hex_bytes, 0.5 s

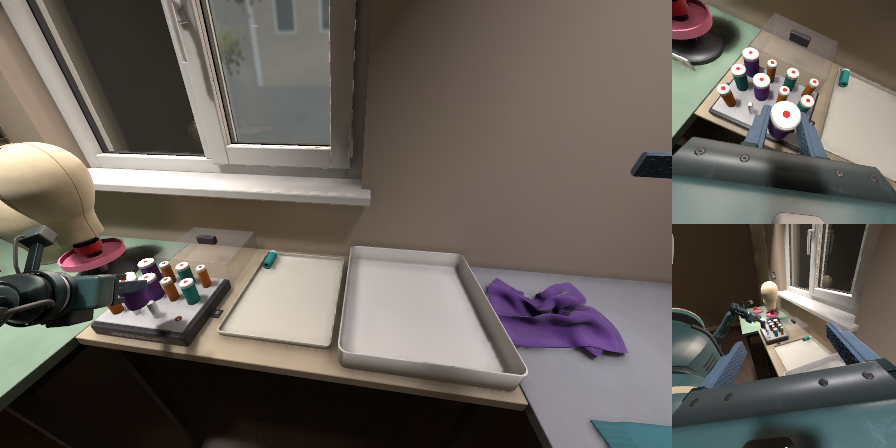R 251 62 143, -87 7 49, 48 -17 86, 110. L -403 320 315, -8 64 77, 99 0 10, 35. Base. Camera 492, 0 50 87, 100 0 0

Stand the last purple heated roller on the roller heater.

8008008008008008000007F27A87F382A8027E1FFF800800800
